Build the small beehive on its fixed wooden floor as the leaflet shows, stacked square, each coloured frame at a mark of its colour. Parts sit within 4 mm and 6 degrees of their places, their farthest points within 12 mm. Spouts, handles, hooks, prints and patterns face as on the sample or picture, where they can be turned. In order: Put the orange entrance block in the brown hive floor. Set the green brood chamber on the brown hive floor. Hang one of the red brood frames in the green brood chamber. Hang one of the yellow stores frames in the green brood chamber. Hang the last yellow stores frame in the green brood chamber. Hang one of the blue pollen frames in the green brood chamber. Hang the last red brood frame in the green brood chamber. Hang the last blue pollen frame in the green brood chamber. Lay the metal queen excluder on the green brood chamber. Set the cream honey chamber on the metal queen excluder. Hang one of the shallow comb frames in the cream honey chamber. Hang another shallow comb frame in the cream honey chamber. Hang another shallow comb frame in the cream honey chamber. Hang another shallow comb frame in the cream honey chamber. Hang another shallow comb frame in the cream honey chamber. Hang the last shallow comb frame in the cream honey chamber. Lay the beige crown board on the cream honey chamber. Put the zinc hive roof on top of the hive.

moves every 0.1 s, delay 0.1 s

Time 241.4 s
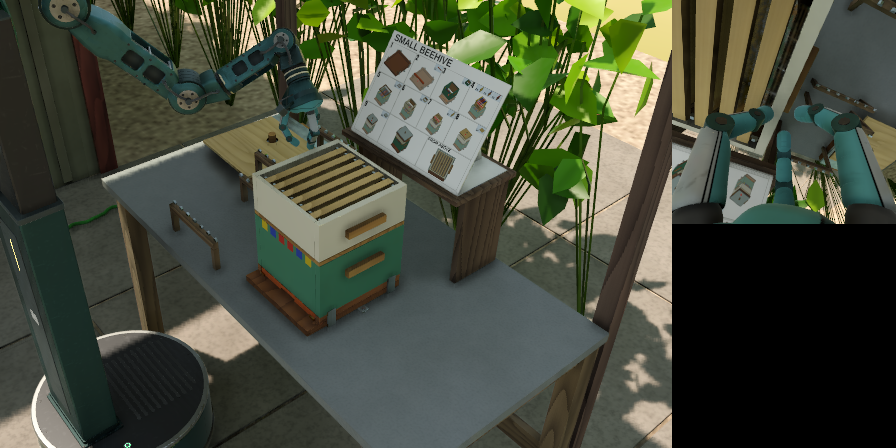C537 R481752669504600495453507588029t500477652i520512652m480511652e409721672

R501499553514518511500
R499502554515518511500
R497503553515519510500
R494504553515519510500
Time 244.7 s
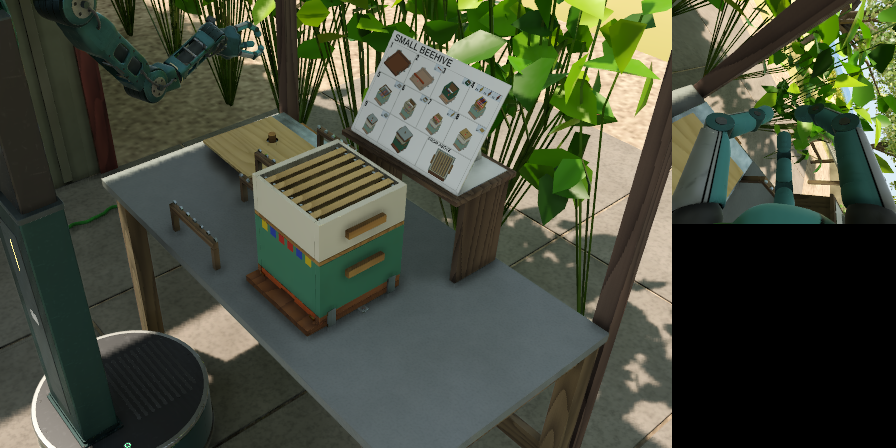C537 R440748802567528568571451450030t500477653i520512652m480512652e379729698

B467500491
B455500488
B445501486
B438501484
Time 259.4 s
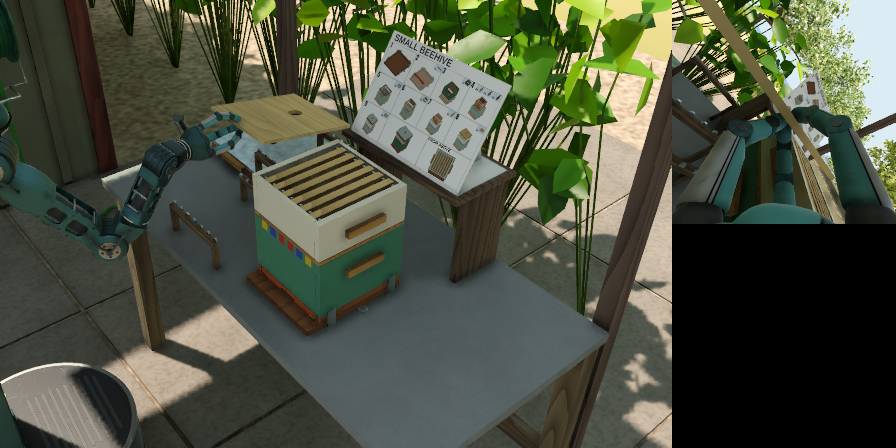C537 R438752681583487554539445426003t500496651i516509653m494503651e358804631

R519486450502497500500
R520487449502497500500
R520488449502498500500
R520490449502499500500
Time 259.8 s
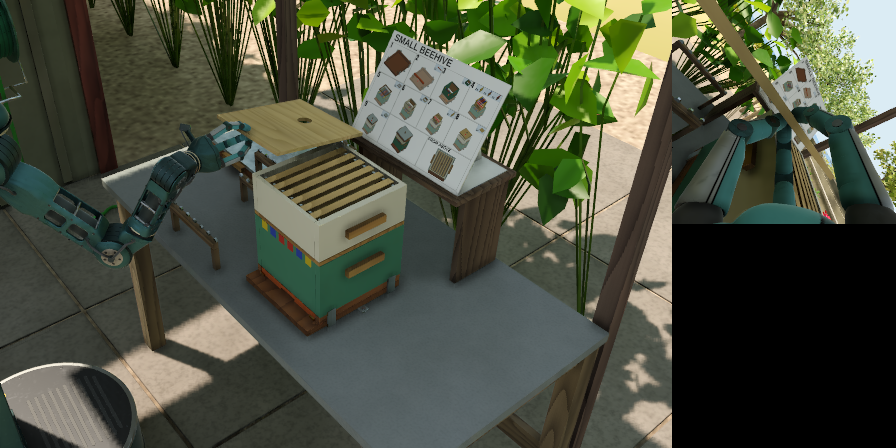C537 R446746660581487557543447427003t500496651i516509653m494503651e366798618

R520491449502499500500
R520493449502499500500
R520494449502500501500
R520495449501501502500
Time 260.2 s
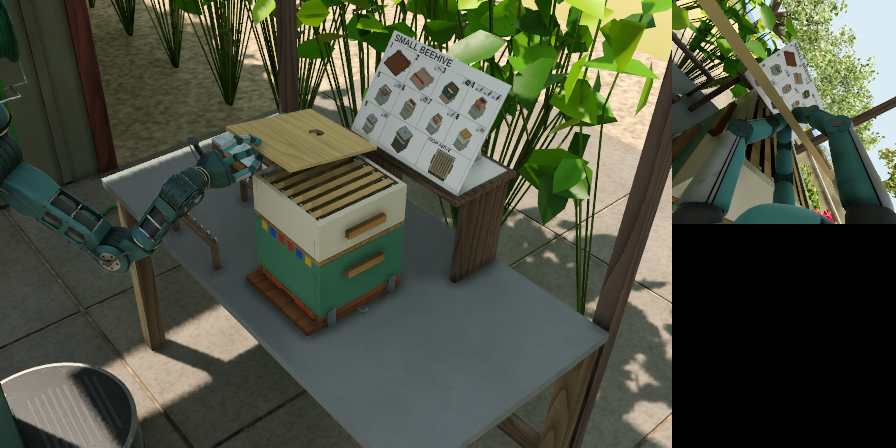C537 R454744639580488558545449427003t500496651i516509653m494503651e371791605

R519496450500501502500
R517496455500501502500
R513497462500501502500
R509497473500501501500
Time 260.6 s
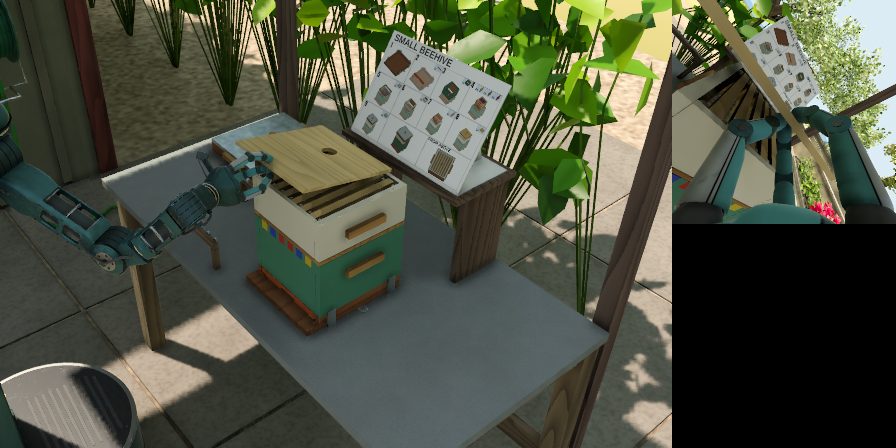C537 R462742619581491558547451426003t500496651i516509653m494503651e375781593

R505498483
R502499492
hold
hold
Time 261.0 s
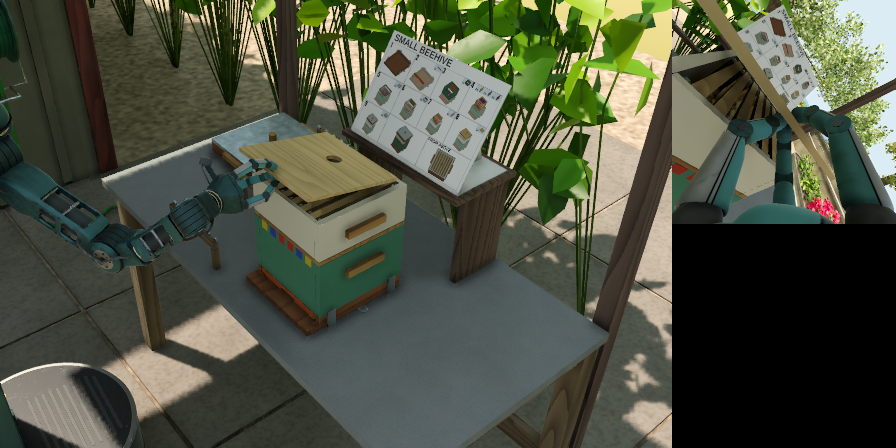C537 R464742612582493557547451427003t500496651i516509653m494503651e376776588

R499499501
hold
hold
R500499501
R500500502
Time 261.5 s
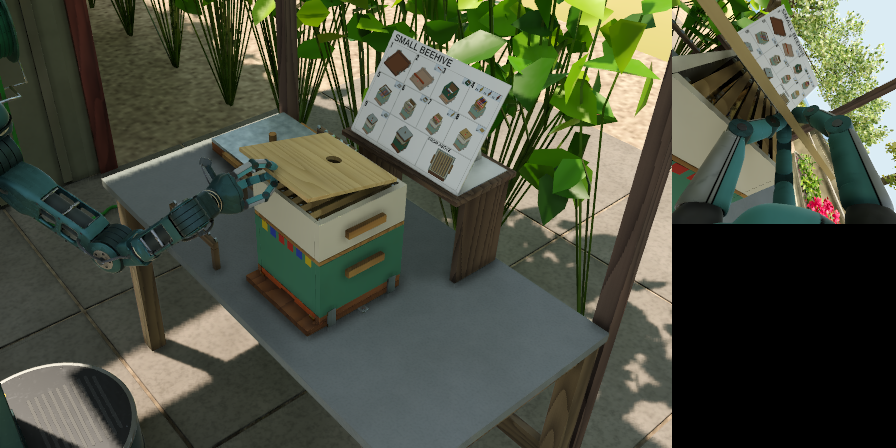C537 R464742612582493557547451426003t500496651i516509653m494503651e376776588

hold
hold
hold
R499501500
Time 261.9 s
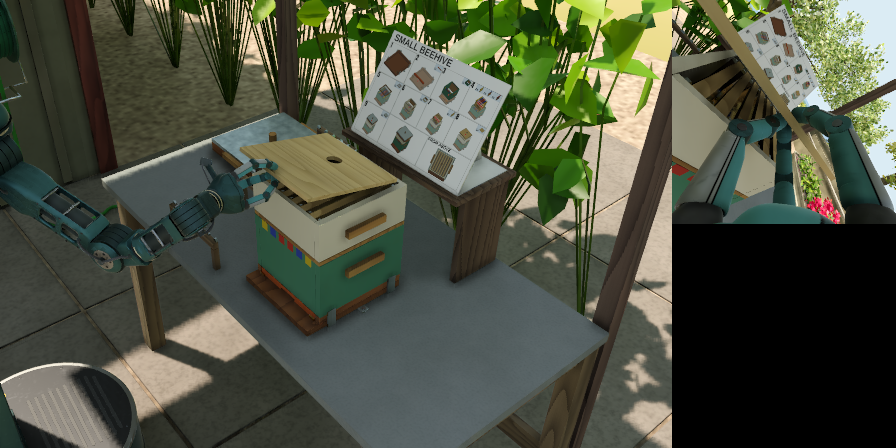C537 R464743613582493557547451426003t500496651i516509653m494503651e376776589

R499504500
R499509500
R499513499
R498517499
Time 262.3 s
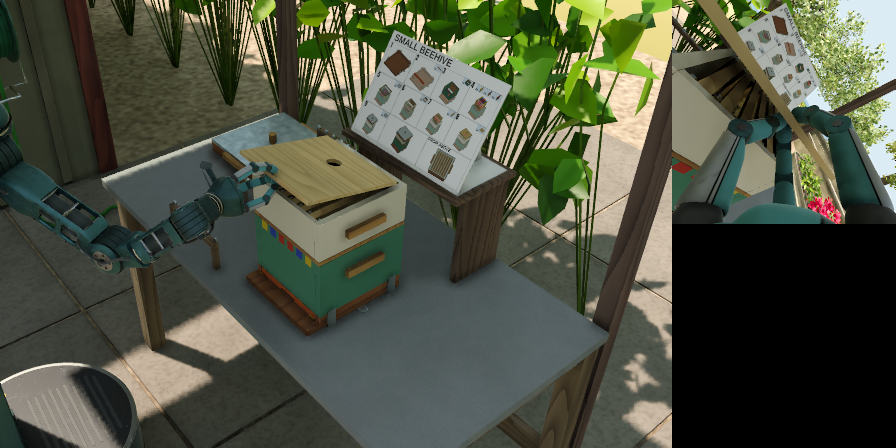C537 R464745613582493557547451426003t500496651i516509653m494503651e375777589

R498520499
R497521499
R497520498
R498518499
